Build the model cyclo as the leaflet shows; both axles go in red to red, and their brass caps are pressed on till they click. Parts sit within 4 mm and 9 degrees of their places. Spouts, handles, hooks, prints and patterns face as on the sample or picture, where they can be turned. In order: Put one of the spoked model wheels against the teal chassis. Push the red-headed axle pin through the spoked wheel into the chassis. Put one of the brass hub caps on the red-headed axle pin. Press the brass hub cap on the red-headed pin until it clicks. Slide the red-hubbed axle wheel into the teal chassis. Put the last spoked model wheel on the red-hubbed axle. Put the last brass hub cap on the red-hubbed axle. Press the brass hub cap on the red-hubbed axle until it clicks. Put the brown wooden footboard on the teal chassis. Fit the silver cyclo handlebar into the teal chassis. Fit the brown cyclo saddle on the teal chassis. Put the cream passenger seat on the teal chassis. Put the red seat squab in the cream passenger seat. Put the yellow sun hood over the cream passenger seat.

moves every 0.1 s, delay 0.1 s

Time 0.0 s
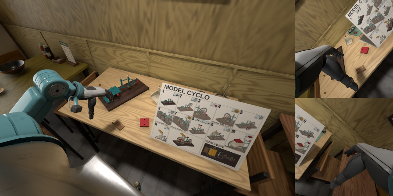C546 R638582271500600500556500583096t515488623i521606624m504606625e621569188 L452603337500600500444500417096t515512623i521394624m504394625e396588270 E534546

hold
Lt500501499i500498499
Lt500508497i500491496m500495498
Lt499515492i500485491m500486492
Lt500520487i500478485m500483488
Lt500517487m500484488
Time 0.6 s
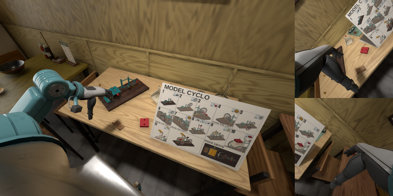C546 R638582271500600500556500583096t515488623i521606624m504606625e621569188 L452603337500600500444500417096t515519620i521389622m504389623e396588270 E534546

Lt500511490i500489490m500491492
Li500494494m500492494
Lt500502497m500495496
Li500499498
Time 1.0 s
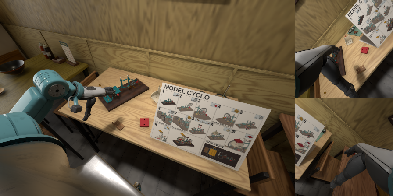C546 R638582271500600500556500583096t515488623i521606624m504606625e621569188 L452603337500600500444500417096t515536607i521371609m504373611e396588270 E534546

B502503496
B506509485
B512517470
B518525456
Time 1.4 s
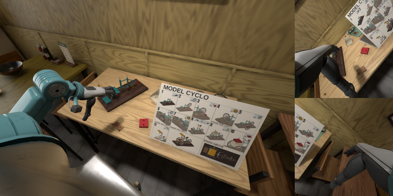C545 R638582271500600500556500583096t515488623i521606624m504606625e621569188 L452603337500600500444500417096t515536606i521370607m504369608e396588270 E534546

B523532444
B527537436
B529540431
B530540429
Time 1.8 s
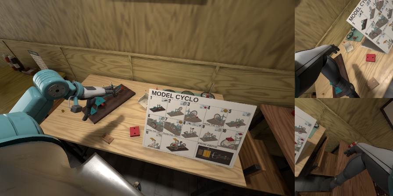C546 R638582271500600500556500583096t515488623i521606624m504606625e621569188 L452603337500600500444500417096t515536606i521370607m504369608e396588270 E534546

B529538431
B526535437
B522531446
B518525457
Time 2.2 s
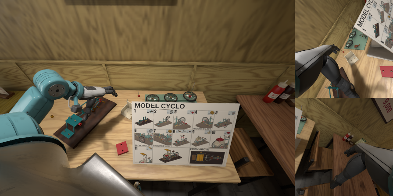C546 R638582271500600500556500583096t515488623i521606624m504606625e621569187 L452603336500600499444500417096t515536606i521370607m504369608e396588270 E534546

B512517470
B506508484
hold
hold
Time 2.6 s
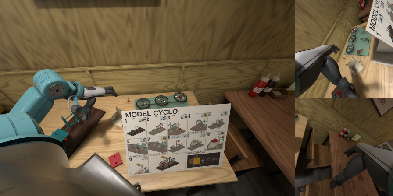C546 R638582271500600500556500583096t515488623i521606624m504606625e621569187 L452603336500600499444499417096t515536606i521370607m504369608e396588269 E534546

hold
hold
hold
hold
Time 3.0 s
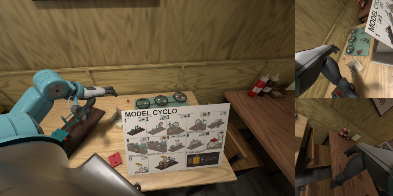C546 R638582271500600500556500583096t515488623i521606624m504606625e621569187 L452603336500600500444500417096t515536606i521370607m504369608e396588270 E534546

L505503506500499500500t500497503i500503503m500504503
L510507513t500491508i500509508m500509508
L517512522500498500500t500488510i500512510m500512510
L523517528501496500500t500490508i500513509m500512509
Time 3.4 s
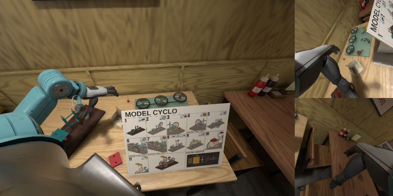C546 R638582271500600500556500583096t515488623i521606624m504606625e621569188 L454604339500600500444500417096t515534609i521373610m504373611e397588273 E534546

L526520533501495500500t500492505i500513508m500513508
L527522534501496500500t500495503i500505504m500506504
L528524535501496499500t500496502i500504503m500505503
L528525535501496499500t500496502i500503502
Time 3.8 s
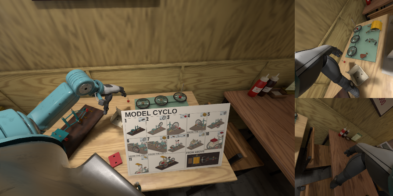C546 R638582271500600500556500583096t515488623i521606624m504606625e621569188 L465613352500600500449500414096t515522618i521388620m504387622e402590286 E534546

L528526534501496499500t500496502m500501500
L527527533501496500500t500498500i500507502m500504501
L527529533501496500500t500505497i500501500m500501500
L527529532501496499500t500499500i500501500m500499500
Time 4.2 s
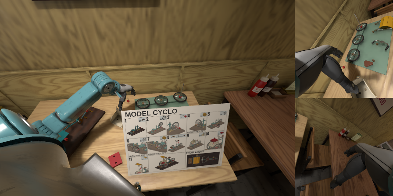C546 R638582271500600500556500583096t515488623i521606624m504606625e621569188 L476624367500600500455500411096t515517620i521391622m504389623e414594297 E534546

L526530532501496499500t500489504i500505502m500502501
L525530531501496499500t500477506i500513504m500506501
L524529529501496500500t501470505i499519504m500510501
L522527526501497500500t500507498i500493497m500497499
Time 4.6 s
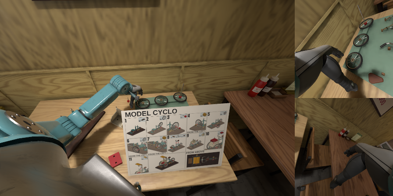C546 R638582271500600500556500583096t515488623i521606624m504606625e621569188 L487636380500600501460501408096t515509623i521398625m504392624e429598304 E534546

L516521519501498499500
L510514512501498499500m500493499
L505507506m500498500
Li500498500
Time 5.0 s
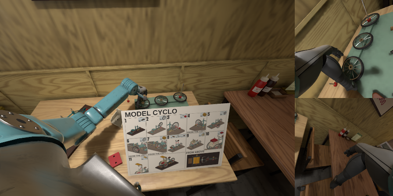C546 R638582271500600500556500583096t515488623i521606624m504606625e621569188 L494645389500600501463501407096t515513621i521392622m504390623e440598308 E534546

L501500500500500500500
hold
L500501500
L499508500500500502500
L499516499500500505500
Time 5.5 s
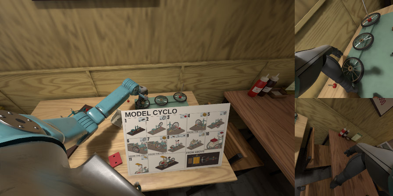C546 R638582271500600500556500583096t515488623i521606624m504606625e621569188 L494646389500600501464501407096t515516621i521390622m504390623e441598308 E534546

L500518499500500505500
L500517500499500503500
L500510500
L500504500500500501500
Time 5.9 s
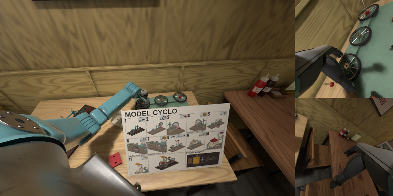C546 R638582271500600500556500583096t515488623i521606624m504606625e621569188 L494653389495600501464499407096t515516621i521390622m504390623e444599308 E534546

hold
Lt500499501i500504502m500502501
Lt500493503i500509503m500508502
Lt500490504i500512503m500512502
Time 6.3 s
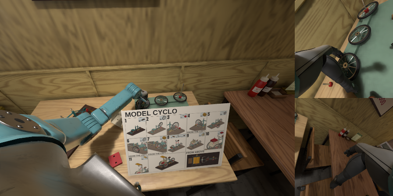C546 R638582271500600500556500583096t515488623i521606624m504606625e621569188 L494654389494600501464498407096t515516621i521391622m504390623e445599308 E534546

Lt500490503i500510502
Lt500492501i500507500m500506500
Lt500504499i500502500m500501500
Lt501497501i500506501m500502500
